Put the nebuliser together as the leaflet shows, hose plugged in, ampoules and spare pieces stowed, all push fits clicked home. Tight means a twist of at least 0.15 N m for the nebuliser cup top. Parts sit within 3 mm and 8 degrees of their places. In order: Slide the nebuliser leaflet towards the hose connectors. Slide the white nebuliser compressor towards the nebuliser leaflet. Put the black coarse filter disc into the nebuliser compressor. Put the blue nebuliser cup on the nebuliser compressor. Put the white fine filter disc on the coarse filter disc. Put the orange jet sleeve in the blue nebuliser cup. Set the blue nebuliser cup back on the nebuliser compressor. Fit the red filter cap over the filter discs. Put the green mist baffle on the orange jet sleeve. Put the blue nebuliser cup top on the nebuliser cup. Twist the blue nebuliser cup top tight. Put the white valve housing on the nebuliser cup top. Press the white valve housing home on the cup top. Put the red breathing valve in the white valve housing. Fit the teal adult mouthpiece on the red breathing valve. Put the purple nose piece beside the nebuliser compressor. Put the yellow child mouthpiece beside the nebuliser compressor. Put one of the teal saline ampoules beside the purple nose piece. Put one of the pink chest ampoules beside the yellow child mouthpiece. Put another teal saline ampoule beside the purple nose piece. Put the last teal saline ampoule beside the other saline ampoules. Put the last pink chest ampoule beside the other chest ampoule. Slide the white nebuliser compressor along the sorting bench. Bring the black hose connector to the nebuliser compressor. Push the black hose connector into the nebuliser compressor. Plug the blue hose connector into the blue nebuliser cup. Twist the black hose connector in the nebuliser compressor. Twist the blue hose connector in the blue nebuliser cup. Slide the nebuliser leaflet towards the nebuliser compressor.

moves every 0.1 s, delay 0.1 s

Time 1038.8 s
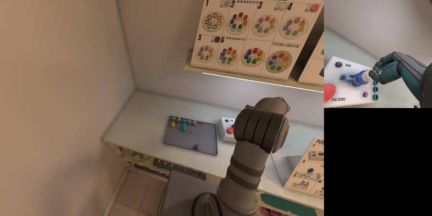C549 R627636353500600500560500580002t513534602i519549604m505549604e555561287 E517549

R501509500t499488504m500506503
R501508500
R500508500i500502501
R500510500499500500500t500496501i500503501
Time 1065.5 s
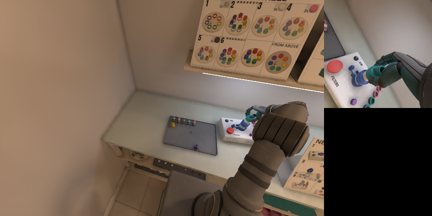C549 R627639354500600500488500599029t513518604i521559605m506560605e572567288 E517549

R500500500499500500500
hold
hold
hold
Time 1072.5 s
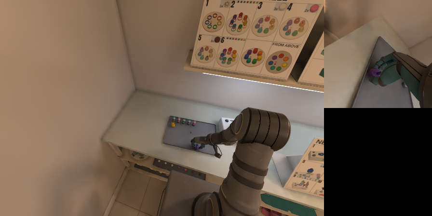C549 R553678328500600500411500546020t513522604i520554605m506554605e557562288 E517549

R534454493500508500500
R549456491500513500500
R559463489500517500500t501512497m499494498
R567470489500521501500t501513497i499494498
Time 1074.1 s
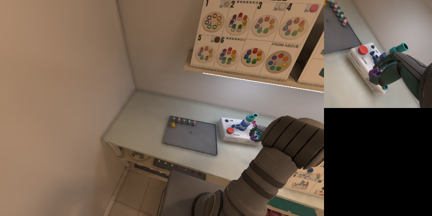C549 R627649329498600499499501600019t513522604i520553605m505553605e570561280 E517549

R521518531501518498500
R510522520
R504520510
R500513504500502499500
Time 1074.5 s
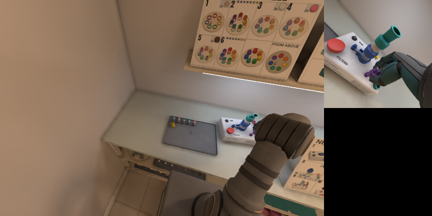C549 R636654339499600500523500597019t513522604i520553605m505553605e572566287 E517549

Rt501509498i499495499m500495498
hold
hold
hold
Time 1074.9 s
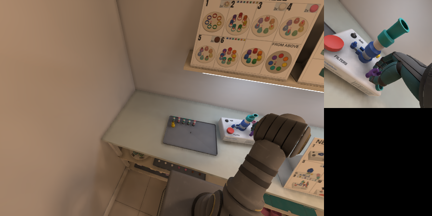C549 R636657340500600500525500597019t513522605i520554605m505553605e573568288 E517549

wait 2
R500501500500501500500
R500502501500503500500
R500503501500505501500
R500503502500506501500
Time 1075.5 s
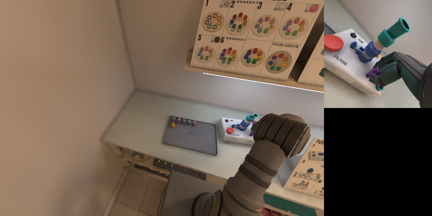C549 R636657340500600500526500597019t513522605i520553606m505553605e573568288 E517549

R500503501500506501500
R500503501500505500500
R500504501500504500500
R500506501
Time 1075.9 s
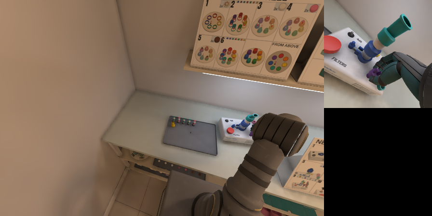C549 R636658341499600500531500595019t513522605i520553606m505553605e572568288 E517549

R500508500
R500509500
R500507500
R500505500
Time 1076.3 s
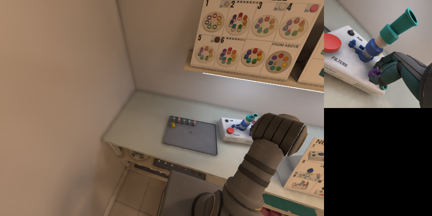C549 R636661341499600500534500594019t513522605i520553606m505553605e572568289 E517549

hold
hold
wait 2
Rt500507498i500496499m500497499
R500499500t500502500i500499500m500499500e498501503
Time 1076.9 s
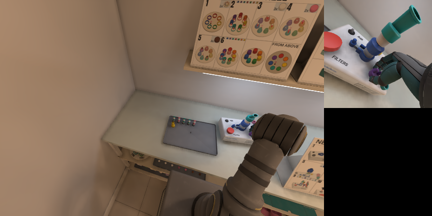C549 R636662341499600500533500594019t513522605i520553606m505553605e573569289 E517549

Rt500499500i500501500m500501500
R500496500t500499500i500502500m500501500
R500486501t500499500i500502500m500502500
R501474500t500498500i500503500m500503500
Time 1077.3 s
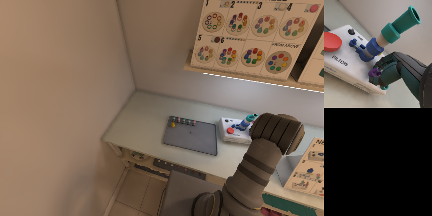C549 R636662341499600500534500594022t512520605i520555606m505555606e572569289 E517549

R502462496500501500500t500495500i500507500m500507500
R502457490500503501500t500494500i500508500m500508500
R498462482500510501500t500496500
R491473476501516502500
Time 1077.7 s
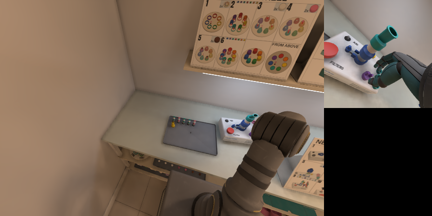C549 R636650339499600500535500594034t512515605i520562606m505562606e569565287 E517549

R472485479501524502500
R454494486501529502500
R438499497500530501500
R431502505500529501500
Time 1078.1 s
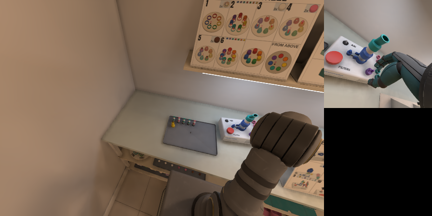C549 R627645334497600502557500582037t512514605i520564606m505564606e560557280 E517549

R430503513500526500500
R431503517500524500500
R431502521500523500500e410523516
R430499524500522499500e400539515
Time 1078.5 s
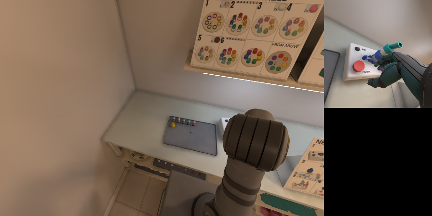C549 R606647337497600502578501562037t512514605i520564606m505564606e542553277 E517549

R428498525501522499500e399552509
R427498527501521499500
R426499527501520499500
R427501527500519499500
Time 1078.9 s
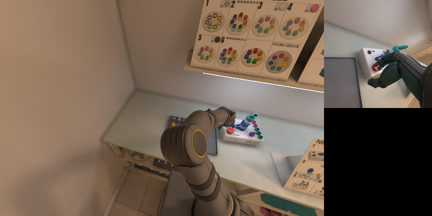C549 R584646344498600503591500542037t512514605i520564606m505564606e512567281 E517549

R427503527499519499500
R428505527499519500500
R428507527499519500500
R429508526499519500500
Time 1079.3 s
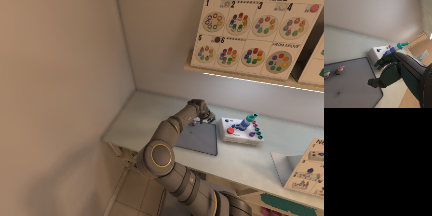C549 R561647353500600503597500523037t512514605i520564606m505564606e495585279 E517549

R429511526499518500500e493535509
R430513525499518501500e499532515
R432519524499517501500
R435524523499516501500
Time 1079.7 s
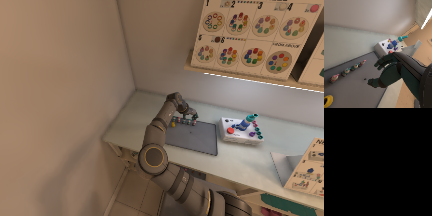C549 R538650361501600502600499503037t512514605i520564606m505564606e491597281 E517549

R446532518499513501500
R460537513499510501500
R476537508
R488533504500503502500
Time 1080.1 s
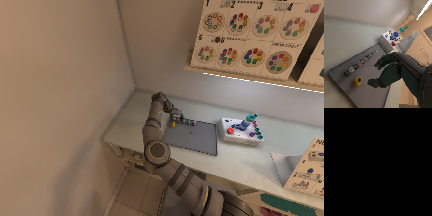C549 R521660367501600500599499489037t512514605i520564606m505564606e494606288 E517549

R496523502
hold
hold
R501501500
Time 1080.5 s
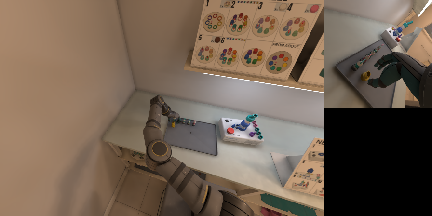C549 R519668367500600500599500488037t512514605i520564606m505564606e496610290 E517549

R501500500
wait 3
Re502492503
Re506479505
Re510471508
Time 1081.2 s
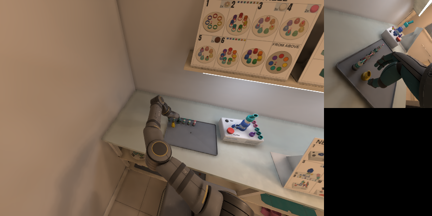C549 R519668367500600500599500488037t512514605i520564606m505564606e496609290 E517549

R501499500500500500500e513469509
Re516470510
R500499500e518472510
R500500500500500500500e520475511
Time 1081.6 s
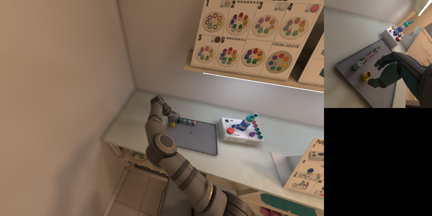C549 R519668367500600500599500487037t512514605i520564606m505564606e499600292 E517549

Re522478512
R500499500e520482511
Re514488507
hold
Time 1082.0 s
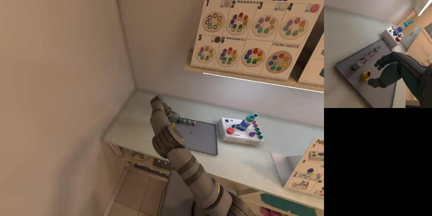C549 R519668367500600500599500487037t512514605i520564606m505564606e506593296 E517549

hold
hold
hold
R502503501
R502507501
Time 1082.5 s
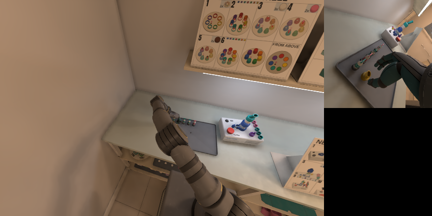C549 R519668367500600500599500487037t512514605i520564606m505564606e507591297 E517549

R502512501
R502516501
R501518500
R501518500
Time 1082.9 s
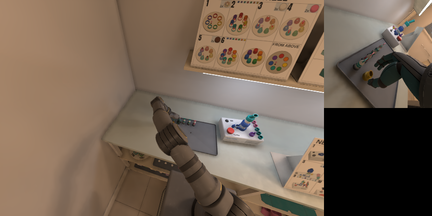C549 R519671368500600500599500487037t512514605i520564606m505564606e507593297 E517549

R501517499
R501515500
R501512500
R501510500
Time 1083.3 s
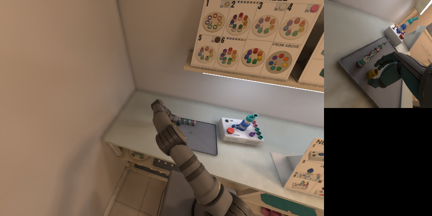C549 R520677368500600500599500487037t512514605i520564606m505564606e507596298 E517549

R501506500
hold
hold
hold
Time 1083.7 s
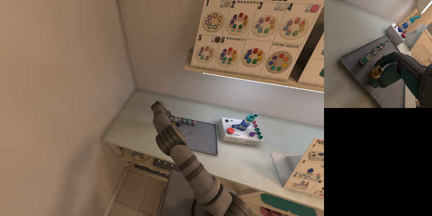C549 R520679368500600500599500487037t512514605i520564606m505564606e507598299 E517549

hold
Rt500507500i500494500m500494500
hold
Ri500493500m500494500
Rt500506500i500493500m500494500
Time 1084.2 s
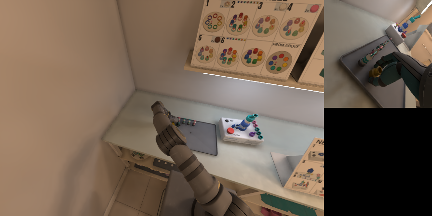C549 R520679368500600500599500487027t512519605i520559606m505559606e507598299 E517549

Rt500505500i500493500m500494500
Rt500505500i500493500m500494500
Rt501504499i500497499m500498499
Rt501510497i499496498m500496497
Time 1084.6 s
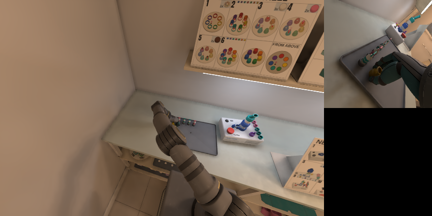C549 R520679368500600500599500487020t512521605i521553606m505555607e507598299 E517549

Rt502515495i499494497m500494496
Rt502515495m500494497
R501493500t501515496i499492498m500493498
R501482499i498492498
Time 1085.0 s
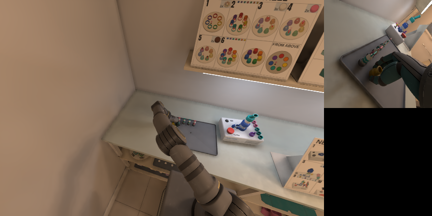C549 R520679368500600500599500487018t513523604i521554605m505555605e507598299 E517549

R504469500500496500500
R509459502501489500500t502514496
R516456505501480500500
R522458509501472500500
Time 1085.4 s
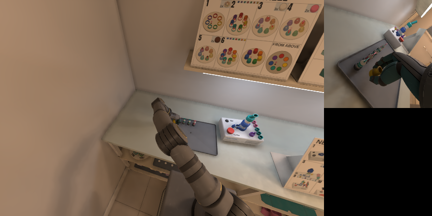C549 R521670368500600501600500493019t512523604i520554606m505555606e507592297 E517549

R526464513501466500500
R529470517501462500500
R530476518501459500500
R531481519501458500500
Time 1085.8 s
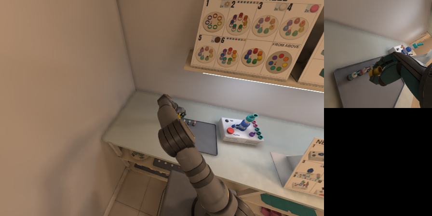C549 R529659372499600502596500529019t512523604i520554606m505555606e510579291 E517549

R531486518501459500500
R530489516501460500500
R528493513501464500500
R525497509501469500500
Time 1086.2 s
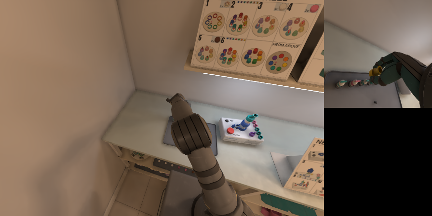C549 R537655377498600502577500564019t512523604i520554606m505555606e518570289 E517549

R519499505501477500500
hold
hold
hold
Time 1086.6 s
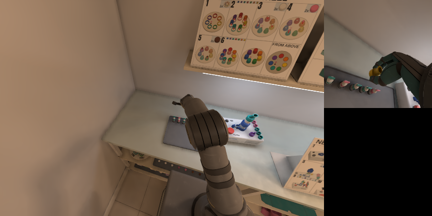C549 R543654380498600502556499583019t512523604i520554606m505555606e526566290 E517549

hold
R501500500
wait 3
B500492500
B500478500
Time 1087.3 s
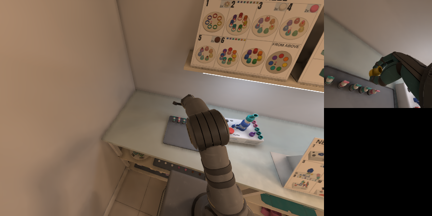C549 R543654380498600502555499584019t512523604i520554606m505555606e527565290 E517549

B499463500
B499451501
B499442501
B500439501
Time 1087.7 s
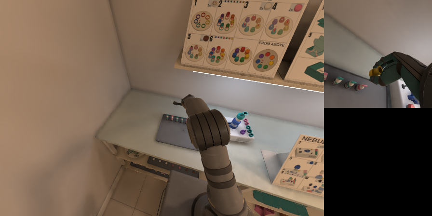C548 R544652384498600502554499584019t512523604i520554606m505555606e529563294 E517549

B500441500
B499447500
B499457501
B500471501
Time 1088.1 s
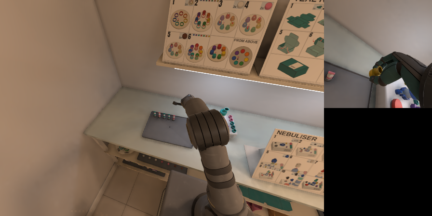C549 R547653378498600502555499584019t512523604i520554606m505555606e528564289 E517549

hold
hold
hold
hold
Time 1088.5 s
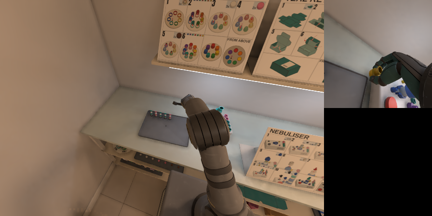C548 R543652380498600502555499584019t512523604i520554606m505555606e526563290 E517549

hold
hold
hold
R508500508500494501500
R517499517500487502500
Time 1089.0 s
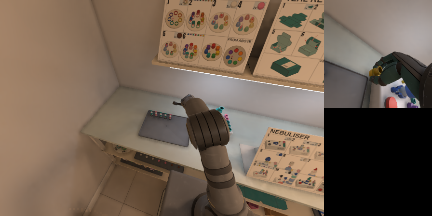C548 R543652380498600502555499584019t512523604i520554606m505555606e527563290 E517549

R533498524500477502500
R546497525500469502500
R558494522501464501500
R565491516501460501500
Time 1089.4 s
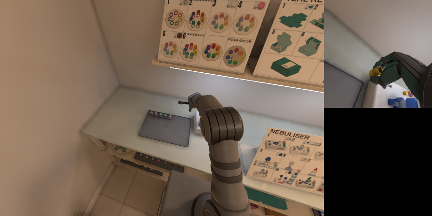C548 R553651385496600500537501593019t512523604i520554606m505555606e543562294 E517549

R569489509502459501500
R571488502502458500500e594534486
R570488495503458500500
R567491487503458500500
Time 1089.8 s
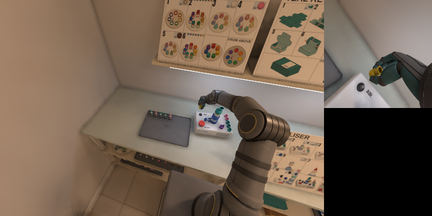C548 R570651389497600498495502600019t512523604i520554606m505555606e571570294 E517549

R562495479502459500500
R555498473502461499500
R543502471502465499500
R530506472502471499500
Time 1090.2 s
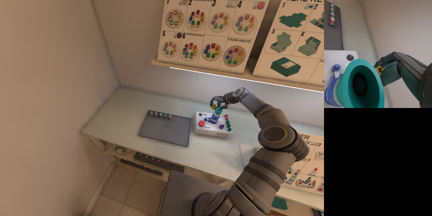C548 R589649384499600499453500588019t512523604i520554606m505555606e588583289 E517549

R518513479501481499500
R509517488
R503515495499496500500
hold
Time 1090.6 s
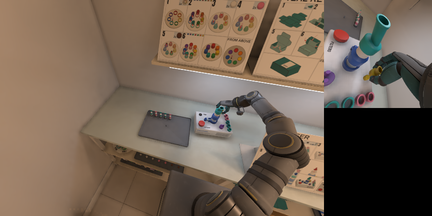C548 R597652377500600500432500574019t512523604i520554606m505555606e593589287 E517549

hold
hold
R500500499
hold
Rt503514496
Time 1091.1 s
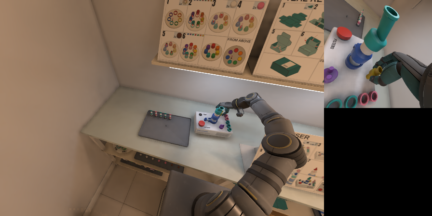C548 R597654377500600500431500573019t512523604i520554606m505555606e594590288 E517549

hold
hold
R500501500501501500500
R501502500501503501500
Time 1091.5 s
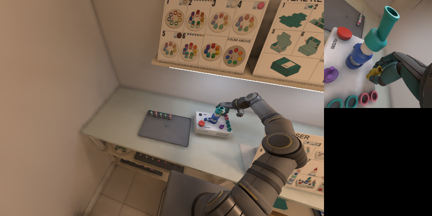C548 R597654377500600500431500573019t513523604i520554606m505554605e594590288 E517549

R501503501501505501500
R502503501501507501500
R501504500501507501500
R501504500501506501500
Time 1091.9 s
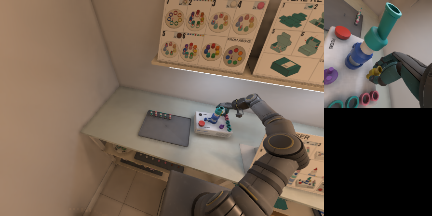C548 R597655377499600501435499576019t514523604i520554606m505554605e594590287 E517549

R501505500
R501506500
R501509500500501500500
R500509500
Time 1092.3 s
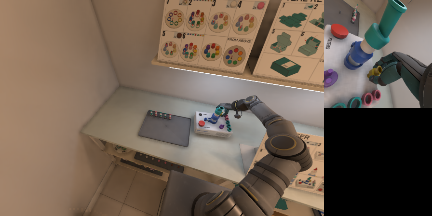C548 R598657377498600501439498579019t514523604i520554606m505554605e595589286 E517549

R500508500
Rt500514496
hold
hold
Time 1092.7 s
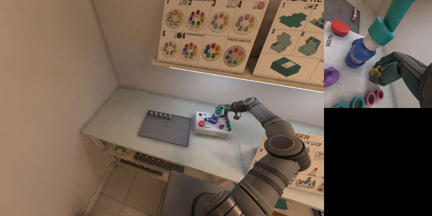C548 R598659377498600501439498579019t513523604i520554606m505554605e595590286 E517549

hold
Rt501507499i499496499m500497499
R500499500t501500500i500501500m500499500
R500498500t500499500m500501500
